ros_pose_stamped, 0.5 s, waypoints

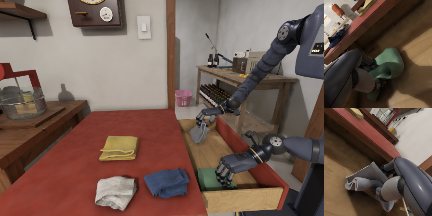R 480 -226 752, 45 1 -89, 89 2 45, 9, tips 15 36 124, 22 60 125, 4 60 125, -13 54 121, -27 55 109. L 485 111 700, 28 0 -96, -96 -1 -28, 8, tips 15 -33 125, 23 -55 126, 4 -58 125, -12 -55 121, -28 -52 109. Base. Camera 720 548 1161, -1 -94 -35, -100 2 -3
right_pose: {position: {x: 0.4803, y: -0.2263, z: 0.7520}, orientation: {x: 0.682, y: 0.694, z: 0.163, w: 0.162}}
right_gripper: {position: 0.0091}
right_thumb: {thumb_x: 0.0151, thumb_y: 0.0355, thumb_z: 0.1239}
right_index: {index_x: 0.0216, index_y: 0.0596, index_z: 0.1254}
right_middle: {middle_x: 0.0040, middle_y: 0.0597, middle_z: 0.1248}
right_ring: {ring_x: -0.0125, ring_y: 0.0540, ring_z: 0.1209}
right_little: {little_x: -0.0273, little_y: 0.0551, little_z: 0.1093}
left_pose: {position: {x: 0.4851, y: 0.1115, z: 0.7004}, orientation: {x: -0.705, y: 0.695, z: -0.099, w: 0.098}}
left_gripper: {position: 0.0080}
left_thumb: {thumb_x: 0.0152, thumb_y: -0.0332, thumb_z: 0.1251}
left_index: {index_x: 0.0226, index_y: -0.0550, index_z: 0.1261}
left_middle: {middle_x: 0.0042, middle_y: -0.0576, middle_z: 0.1253}
left_ring: {ring_x: -0.0123, ring_y: -0.0549, ring_z: 0.1212}
left_little: {little_x: -0.0280, little_y: -0.0515, little_z: 0.1093}
base: {forward: 0.0000, left: 0.0000, turn_left: 0.000}

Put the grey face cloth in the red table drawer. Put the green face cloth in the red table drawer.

right_pose: {position: {x: 0.4663, y: -0.2274, z: 0.7367}, orientation: {x: 0.691, y: 0.705, z: 0.112, w: 0.114}}
right_gripper: {position: 0.0000}
right_thumb: {thumb_x: 0.0174, thumb_y: 0.0550, thumb_z: 0.1165}
right_index: {index_x: 0.0200, index_y: 0.0472, index_z: 0.1210}
right_middle: {middle_x: 0.0043, middle_y: 0.0536, middle_z: 0.1225}
right_ring: {ring_x: -0.0118, ring_y: 0.0528, ring_z: 0.1204}
right_little: {little_x: -0.0274, little_y: 0.0550, little_z: 0.1093}
left_pose: {position: {x: 0.4787, y: 0.1113, z: 0.6986}, orientation: {x: -0.709, y: 0.695, z: -0.085, w: 0.086}}
left_gripper: {position: 0.0163}
left_thumb: {thumb_x: 0.0146, thumb_y: -0.0314, thumb_z: 0.1240}
left_index: {index_x: 0.0205, index_y: -0.0639, index_z: 0.1250}
left_middle: {middle_x: 0.0039, middle_y: -0.0633, middle_z: 0.1254}
left_ring: {ring_x: -0.0123, ring_y: -0.0634, ring_z: 0.1212}
left_little: {little_x: -0.0278, little_y: -0.0641, little_z: 0.1093}
base: {forward: -0.0001, left: 0.0000, turn_left: 0.000}
